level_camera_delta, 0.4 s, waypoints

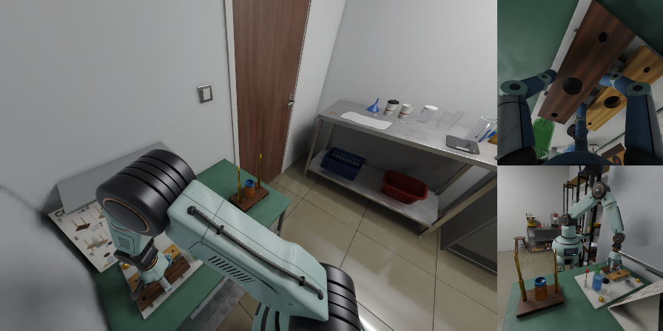R -329 740 216, -1 100 0, -74 0 68, 68, tips 0 -48 147, 33 22 146, -32 21 146. Base. Camera 781, 0 64 77, 100 0 0

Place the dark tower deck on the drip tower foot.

R514419513500500500485t500512498i496493499m504490498
